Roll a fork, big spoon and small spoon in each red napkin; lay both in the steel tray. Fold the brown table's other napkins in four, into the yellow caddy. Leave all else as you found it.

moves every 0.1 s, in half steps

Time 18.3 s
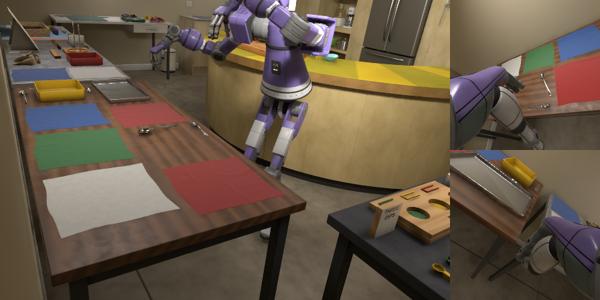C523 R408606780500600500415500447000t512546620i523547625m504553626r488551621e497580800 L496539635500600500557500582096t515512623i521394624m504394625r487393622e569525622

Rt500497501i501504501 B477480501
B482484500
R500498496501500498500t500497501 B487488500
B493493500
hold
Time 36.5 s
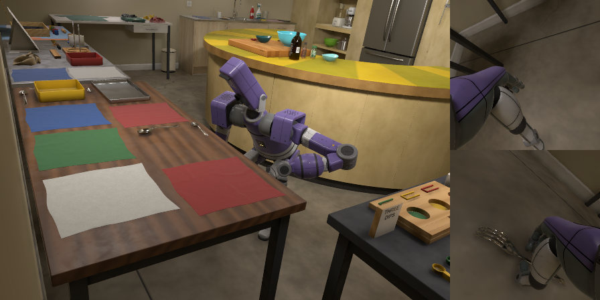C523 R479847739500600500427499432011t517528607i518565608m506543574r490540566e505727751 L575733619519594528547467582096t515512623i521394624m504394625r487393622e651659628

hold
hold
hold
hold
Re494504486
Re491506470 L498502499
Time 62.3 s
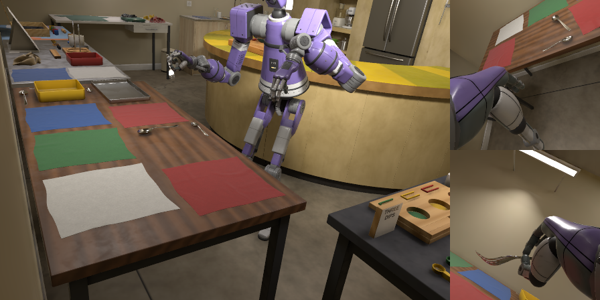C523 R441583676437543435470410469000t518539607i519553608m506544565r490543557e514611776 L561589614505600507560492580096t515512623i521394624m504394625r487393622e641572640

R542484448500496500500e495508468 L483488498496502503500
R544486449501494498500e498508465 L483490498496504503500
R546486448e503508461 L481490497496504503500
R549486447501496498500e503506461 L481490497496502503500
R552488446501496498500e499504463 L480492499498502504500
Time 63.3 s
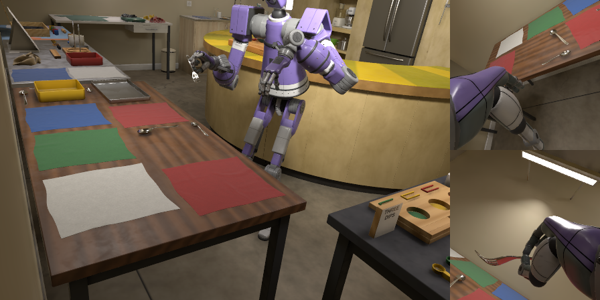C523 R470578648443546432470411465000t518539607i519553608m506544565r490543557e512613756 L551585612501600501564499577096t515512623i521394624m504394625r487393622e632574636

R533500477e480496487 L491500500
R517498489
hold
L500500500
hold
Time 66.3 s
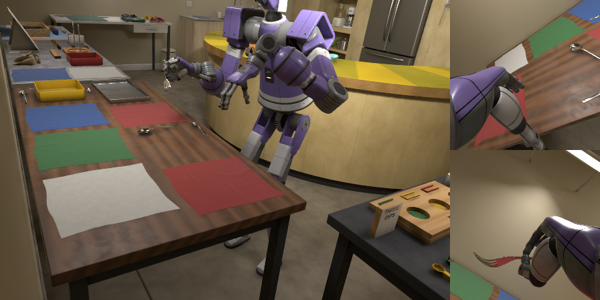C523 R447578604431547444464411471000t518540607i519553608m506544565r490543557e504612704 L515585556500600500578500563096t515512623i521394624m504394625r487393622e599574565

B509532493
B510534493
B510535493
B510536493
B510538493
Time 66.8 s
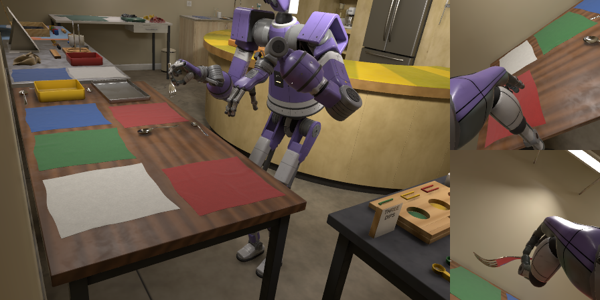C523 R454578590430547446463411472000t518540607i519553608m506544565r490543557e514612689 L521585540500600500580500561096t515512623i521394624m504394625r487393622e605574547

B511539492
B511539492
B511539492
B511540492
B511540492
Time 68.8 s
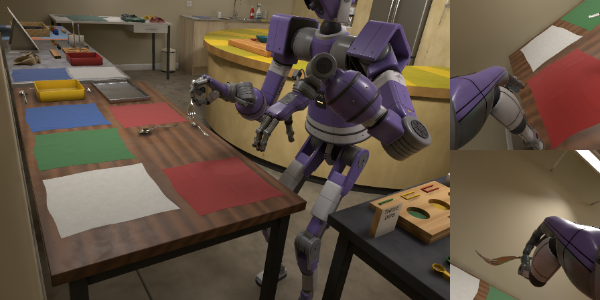C523 R478578534424547454460411476000t518539607i519553608m506544565r490543557e548612625 L541585477500600500585500552096t515512623i521394624m504394625r487393622e625574474

B504514497
B503512498
B502509498
B502506499
hold
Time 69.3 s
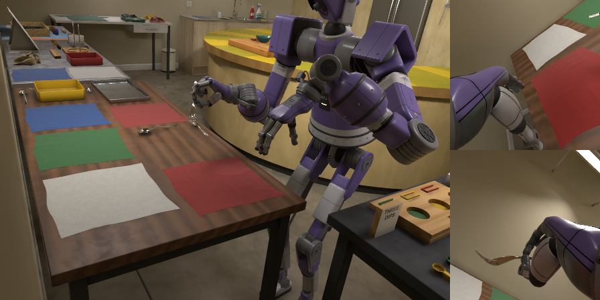C523 R480578529424546454460411476000t518539607i519553608m506544565r490543557e551612620 L542585472500600500586500552096t515512623i521394624m504394625r487393622e626574469

hold
hold
hold
hold
hold
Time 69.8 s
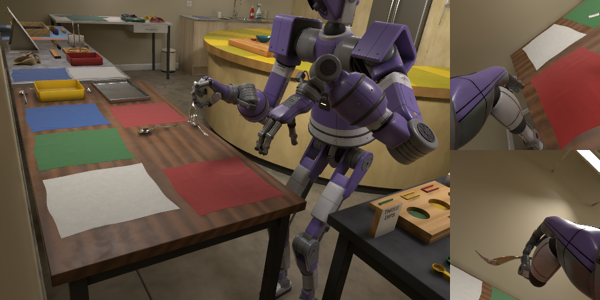C523 R480578529424547454460411476000t518539607i519553608m506544565r490543557e551612620 L542585472500600500586500552096t515512623i521394624m504394625r487393622e626574468

hold
hold
R504502493500496496500
R509506484502492492500 L501500498
R514508478502488488500 L502500496
R518512475502486483500 L503500495
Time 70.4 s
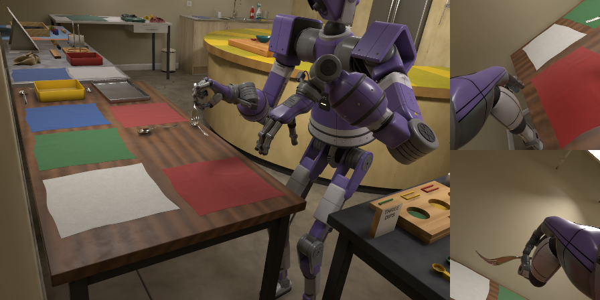C523 R482579526429551451457414473000t518539607i519553608m506544565r490543557e548612620 L542585472500600500586500552096t515512623i521394624m504394625r487393622e626574468

R519516474503486481500 L503500495
R518518471505486482500 L503500495
R520520472504486484500 L503500495
R520522472502484483500 L504500493
R521524473502484483500 L506500494
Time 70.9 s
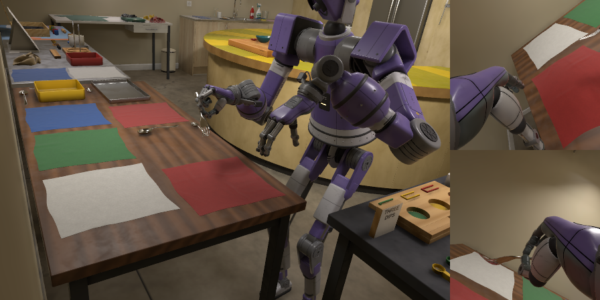C523 R488585519446563444447423464000t518539607i519553608m506544565r490543557e543610618 L543585471500600500586500552096t515512623i521394624m504394625r487393622e627574468

R522524471502486483500 L506500494
R522526471503486481500 L504502493
R522528471503486481500 L504502493
R521528470504484484500 L504500493
R522530471504486484500e480492494 L504500493
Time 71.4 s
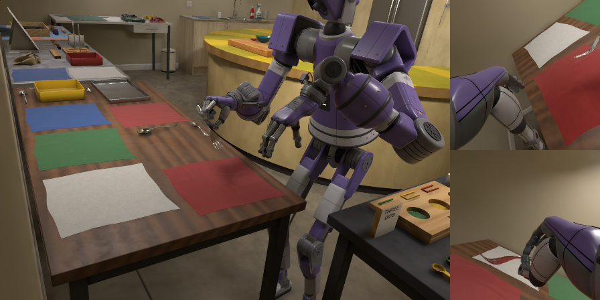C523 R494592510464572440441433454000t518539607i519553608m506544565r490543557e540609616 L544585469500600500586500552096t515512623i521394624m504394625r487393622e629573468

R523532469503488481500 L504502493
R523532469503492481500 L506502492
R526534469504498480500 L507502490500498500500
R528538470504504480500e512504470 L506504489
R530542469504506480500e498498474 L506506489
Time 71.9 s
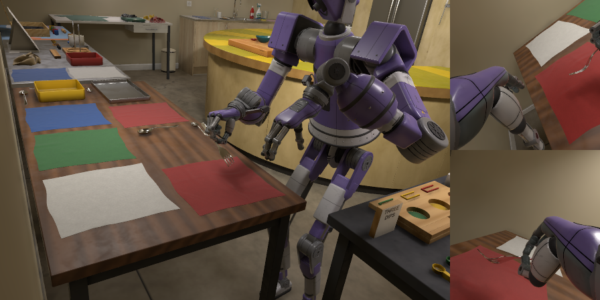C523 R502602502481579442432446449000t518539607i519553608m506544565r490543557e540609610 L545586466500600500585500552096t515512623i521394624m504394625r487393622e632573468

R530544470507506479500e485492478 L505506491
R530548469507506479500e480490478 L506506489
R530550469506506480500e480488478 L507508488
R523538478504504484500e483490484 L506506492
R515524485503502490500e493494487 L505504496
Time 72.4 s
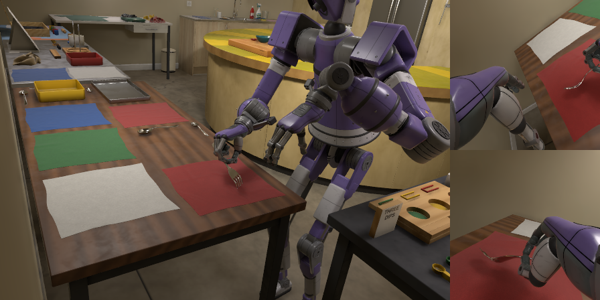C523 R510615494493584447421462451000t518539607i519553608m506544565r490543557e536607605 L547588464500600500585500552096t515512623i521394624m504394625r487393622e635572468

R506512494
R504504497501500498500
hold
hold
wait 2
R499498502
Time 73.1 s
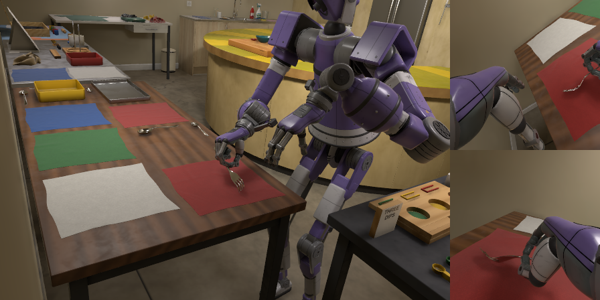C523 R511616494494585447421464451000t518539607i519553608m506544565r490543557e536607604 L547588464500600500585500552096t515512623i521394624m504394625r487393622e635572468

hold
R499500502
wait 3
R500502500
R500508500
R500510500
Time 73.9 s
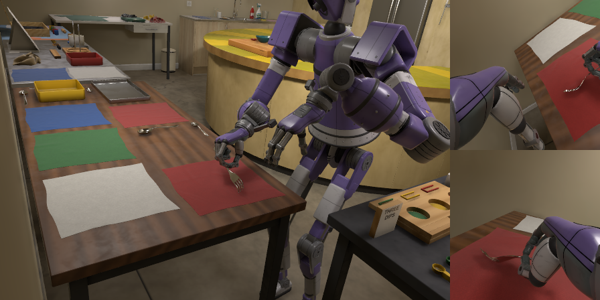C523 R511618494494585448421464451000t518539607i519553608m506544565r490543557e536607604 L547588464500600500585500552096t515512623i521394624m504394625r487393622e635572468

R500512500
R500512500
R499512502
R499510502
R499512502
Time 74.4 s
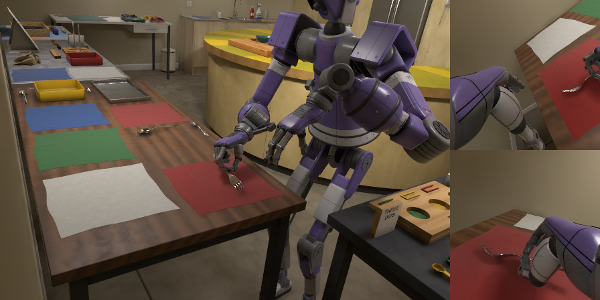C523 R511621494494585447421464451000t518539607i519553607m506544565r490543557e537607605 L547588464500600500585500552096t515512623i521394624m504394625r487393622e635572468

R499510502t501505497i500498499
R498510504
R498510504
R498508504
R499506502
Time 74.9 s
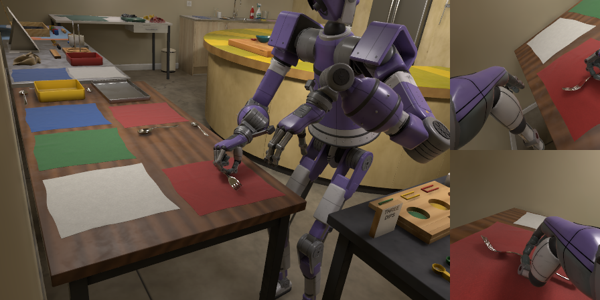C523 R510623495494585447421464451000t518539607i519553607m506544565r490543557e538608606 L547588464500600500585500552096t515512623i521394624m504394625r487393622e635572468

hold
hold
R500500500
Rt500502499i500499500
Rt500499500i500501500
hold
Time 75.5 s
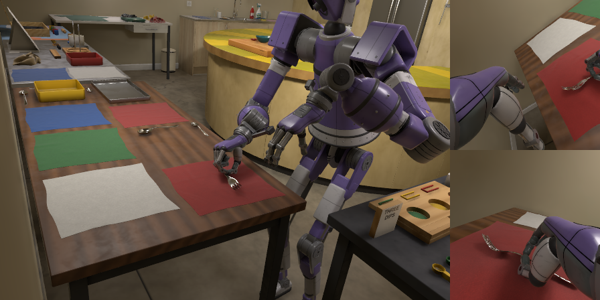C523 R510623495494585447421464451000t518539607i519553607m506544565r490543557e538608606 L547588464500600500585500552096t515512623i521394624m504394625r487393622e635572468

Rt500498500i500502500
Rt500493500i499508500m500501503r500498504
Rt500491501i499509501m500501504r500498506
Rm500501504r500498506
Rt499497499i499503500m500498506r500499505
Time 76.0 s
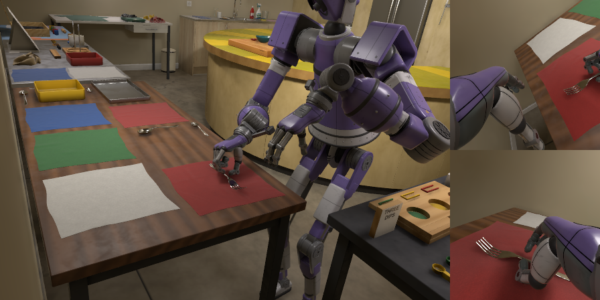C523 R510623495494585447421464451009t518530608i518562608m506545569r490540563e538608606 L547588464500600500585500552096t515512623i521394624m504394625r487393622e635572468

Rm500498505r500500503
Rt500500499i500501500m500500502r500500502
Rm500500502
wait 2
R499480502503502499500
R497460505505504498500
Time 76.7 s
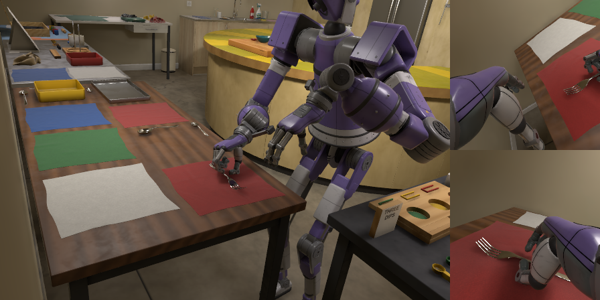C523 R510622495494585448420465451008t518530606i518564608m506543574r490540566e538608606 L547588464500600500585500552096t515512623i521394624m504394625r487393622e635572468

R494448511510506499500e476488481
R490448515515510497500e463480476
R485452519519516494500e459474471
R481456526519520494500e465472468
R478462533520522493500e460470474
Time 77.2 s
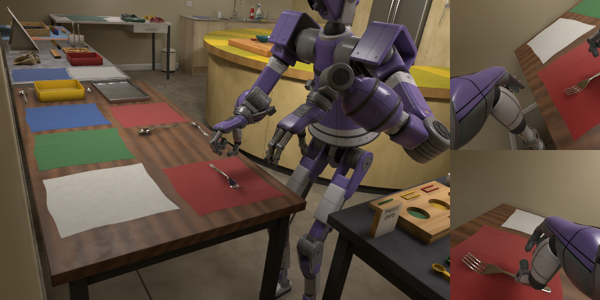C523 R507609500492592461414474457008t518530606i518564608m506543574r490540566e530602600 L547588464500600500585500552096t515512623i521394624m504394625r487393622e635572468

R469464540522524493500e458468477
R463470548522524493500e467472482
R458474552522522493500
R455480558520522493500
R451484562520522493500e487488500
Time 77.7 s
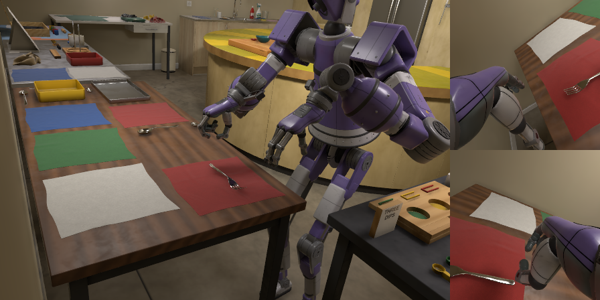C523 R497602514492598480405486473008t518530606i518564608m506543574r490540566e521596596 L547588464500600500585500552096t515512623i521394624m504394625r487393622e635572468

R458492552516516495500
R472496535511510497500
R486500517505506498500
hold
R500500500
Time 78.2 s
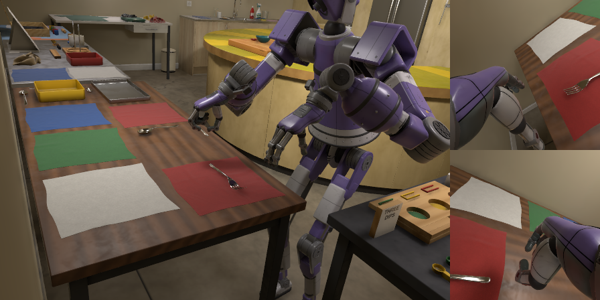C523 R490601523493599489402491481008t518530606i518564608m506543574r490540566e520595597 L547588464500600500585500552096t515512623i521394624m504394625r487393622e635572468

hold
hold
Rt500497504i499504506m499500504
Rt500487514i500517516m499502521
Rt500471518i502531517m498522542
Rt500467513i505533509m500555544
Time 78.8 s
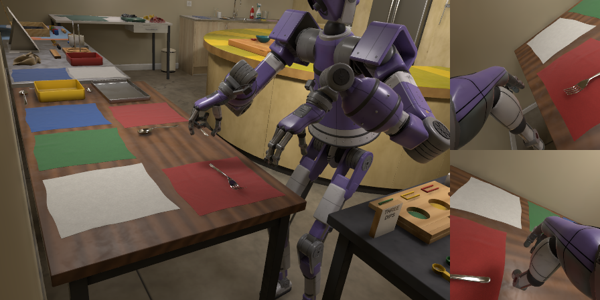C523 R491600523493599489402491480048t518509624i518590626m505554609r490540566e520595597 L547588464500600500585500552096t515512623i521394624m504394625r487393622e635572468

Rt498474503i506523500m501553527
Rt497486498m502538508
Rt498493498m501517500
Rt499496499
hold
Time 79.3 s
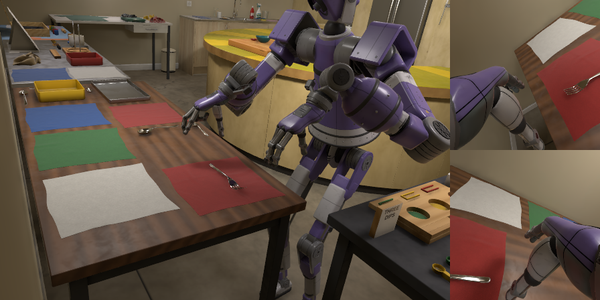C523 R491600523493599489402491480096t515488623i523606624m506606626r490540566e520595597 L547588464500600500585500552096t515512623i521394624m504394625r487393622e635572468

hold
R487500516501508498500t500507502i500497501m500498500
R470500534501516498500t500512502i500492501m500492500
R457502550499524497500i500489501m500489500
R451502558499528497500t500511500i500489500m500489500
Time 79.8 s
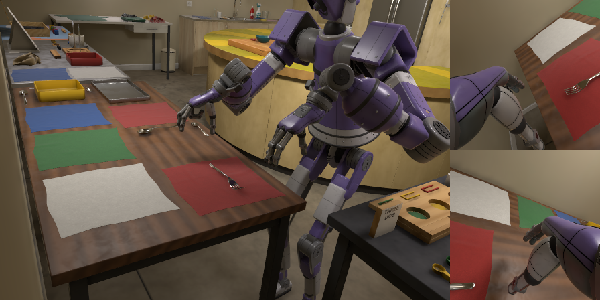C523 R484601531494599490400493494082t515499625i523595626m506597626r490540566e519595600 L547588464500600500585500552096t515512623i521394624m504394625r487393622e635572468

R448502563500530496500t500509500i500490500m500489500
R449502561500530496500t500508500i500489500m500488500
R448502563499530497500t500510500i500489500m500488500e487494529
R448504563499530497500t500509500i500490500m500488500
R450504559499530497500t500508500i500489500m500488500
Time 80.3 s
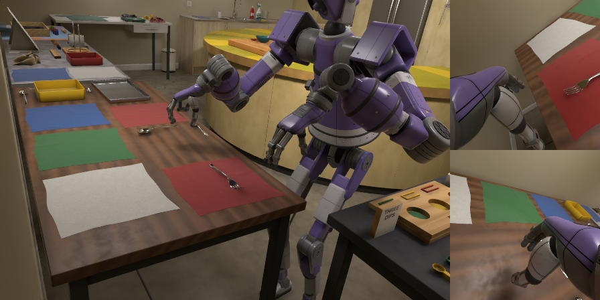C523 R470601548495599490402497522050t515514625i523578626m506578626r490540566e516594607 L547588464500600500585500552096t515512623i521394624m504394625r487393622e635572468

R450504559499530497500t500508500i500488500m500487500
R452506560500530496500t500509500i500494500m500494500e504504505
R453508559500530496500t500506499i500497499e512510495
R454510557501528498500t500504499i500495499m500496499r500500499
R454514557500528500500i500497500m500498500r500500501
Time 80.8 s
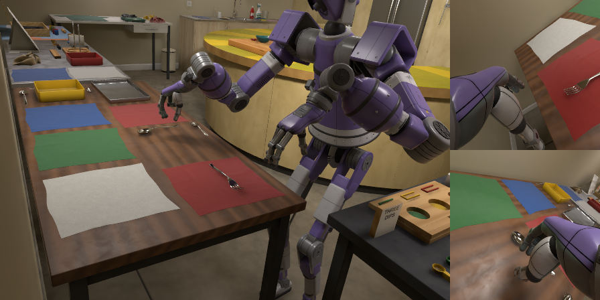C523 R457603563495599491412500547029t515523624i523567625m506568625r490540565e517595609 L547588463500600500585500552096t515512623i521394624m504394625r487393622e635572468

R453522559499528502500i500501500m500499499r500500501
R454530557499528502500t500506499i500499500m500498499r500500499
R456536556499528502500t499500500i501500500m501500500r500501500
R458538552499526502500t500502500i500497500m500498500r500500499
R467530541501520503500t500504499i500497499m500497499r500500497
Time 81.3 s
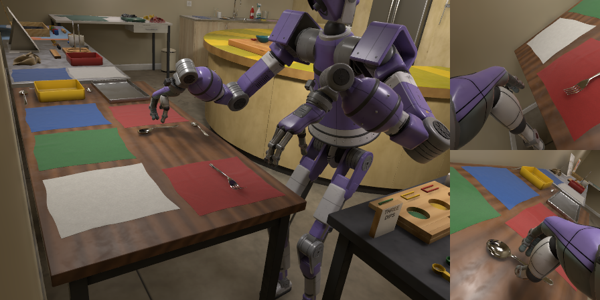C523 R445612578493599491426500568025t515526624i524566625m506566625r490540565e516595613 L547588464500600500585500552096t515512623i521394624m504394625r487393622e635572468

R479520527501514503500t500500501i499500500m499500500r500500501
R491510513t500499501i500502501m500502501
R496502503500502500500r500500502
R500500500
hold
R500502500
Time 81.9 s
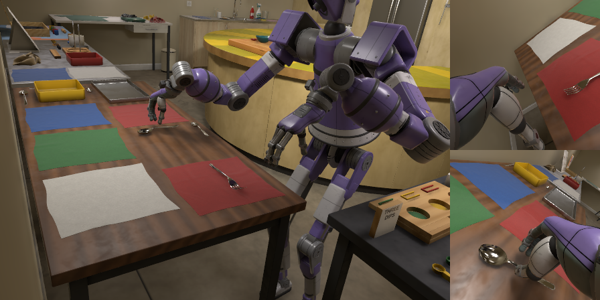C523 R443614581492599492430500571026t515526625i524567626m506567625r490540566e516595614 L547588464500600500585500552096t515512623i521394624m504394625r487393622e635572468

R502510501
R504518500
R504524500
R502524501
R500520500
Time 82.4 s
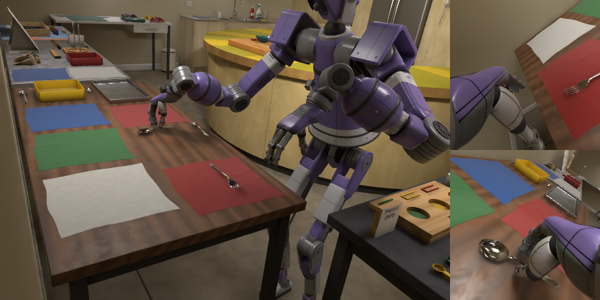C523 R443619581492599492430500571026t515526625i524567626m506567625r490540566e518596614 L547588464500600500585500552096t515512623i521394624m504394625r487393622e635572468

R500516500
R500512500
hold
R500502500
hold
hold
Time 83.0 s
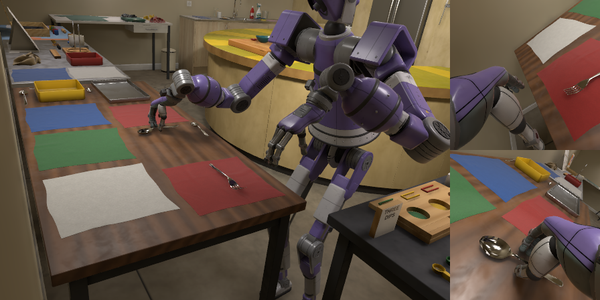C523 R443621581492599492430500571026t515526625i524567626m506567625r490540566e519597614 L547588464500600500585500552096t515512623i521394624m504394625r487393622e635572468

hold
Rt500507500i500493500m500495500
hold
Rt500506500i500493500m500494500
Rt500505500i500493500m500494500
Rt500505500i500493500m500494500
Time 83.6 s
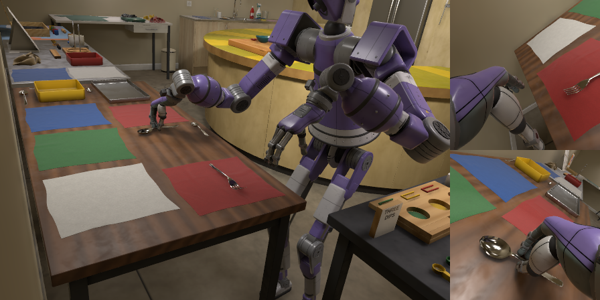C523 R443621581492599492430500571009t515534625i524558626m506559626r490540566e519597614 L547588464500600500585500552096t515512623i521394624m504394625r487393622e635572468

Rt500505499i500492499m500494499
Rt500506500i500494499m500494500
Rt500501500i500498499m500495500
Rt500505498i499497499m500499499r500500499
Rt500506497r500500497
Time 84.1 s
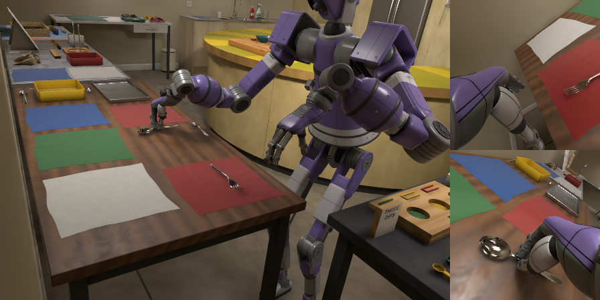C523 R443621581492599492430500571003t515536625i524553626m506555626r490540565e519597614 L547588464500600500585500552096t515512623i521394624m504394625r487393622e635572468

hold
Rr500500497
Rt501504499m500498499r500501498
hold
hold
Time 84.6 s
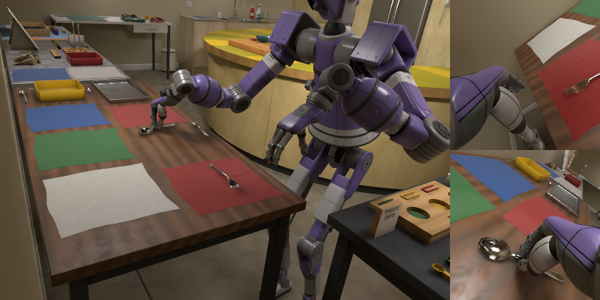C523 R443621581492599492430500571002t515537624i524553626m507556625r490541562e519597614 L547588464500600500585500552096t515512623i521394624m504394625r487393622e635572468

hold
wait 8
R500496500
R502492501
R502488501
R500484500
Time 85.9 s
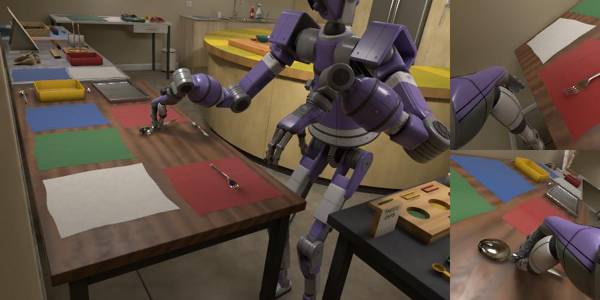C523 R443620581492599492430500571001t515537624i524552626m507555625r490541562e519597615 L547588464500600500585500552096t515512623i521394624m504394625r487393622e635572468

R501480498
R502478496
R504476493r500500499e489492499
R506474489i499497499
R507476488
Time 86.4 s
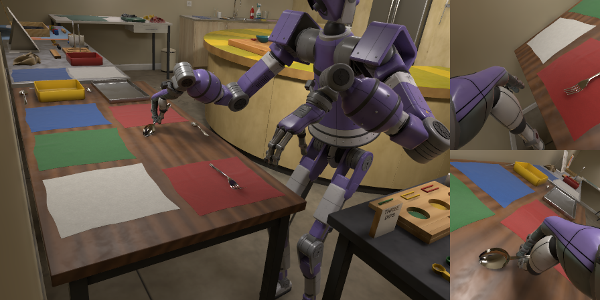C523 R444614580492599492430500571000t515539624i524552626m506554624r490541561e517595614 L547588464500600500585500552096t515512623i521394624m504394625r487393622e635572468

R508482486
R505490491i500498499
hold
hold
R497508505
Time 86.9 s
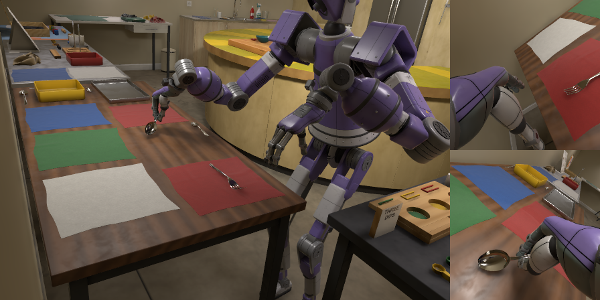C523 R445611578492599492430500571000t515539624i524551625m506554624r490541561e516595612 L547588464500600500585500552096t515512623i521394624m504394625r487393622e635572468

R493516512
R492522514
R492522511
R495524509
R497524505
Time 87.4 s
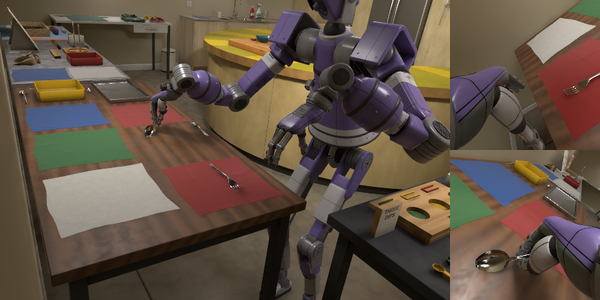C523 R443617581492599492430500571000t515539624i524551625m506554624r490541561e518596614 L547588464500600500585500552096t515512623i521394624m504394625r487393622e635572468

R499520502
R499516502
R500512500
R500508500t500502500
hold
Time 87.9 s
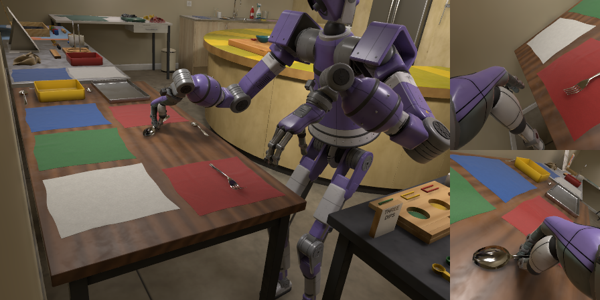C523 R443621581492599492430500571000t515540623i524551625m506554624r490541561e519597615 L547588464500600500585500552096t515512623i521394624m504394625r487393622e635572468

hold
Rm500499500
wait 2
Rt500501500m500500499
Rt500499500i500501500m500501500
Rt500498500i500502500m500502500
Rt500498500i500503500m500503500
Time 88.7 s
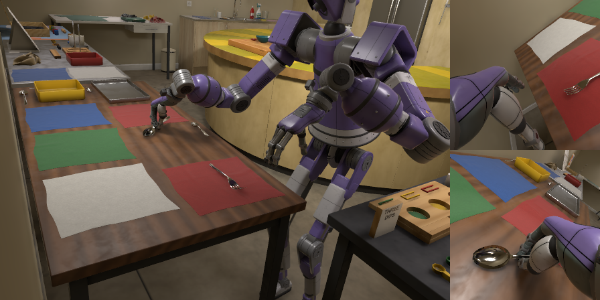C523 R443621581492599492430500571000t515539624i524552625m507555624r490541561e519597615 L547588464500600500585500552096t515512623i521394624m504394625r487393622e635572468

Rt500497500i500503500m500503500
Rt500494500i500507500m500506500r500500501
Rt500488500i500513500m500511500r500499503
Rt500484501i500514501m500515501r500499504
Rt500482501i500517501m500518501
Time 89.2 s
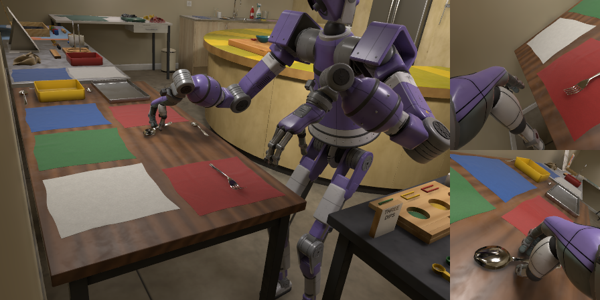C523 R443621581492599492430500571024t515527624i524565625m507567625r490540563e519597615 L547588464500600500585500552096t515512623i521394624m504394625r487393622e635572468

Rt500481500i500519500m500518500r500500502
Ri500516500m500512500
Rr500500501
hold
Rm500501500
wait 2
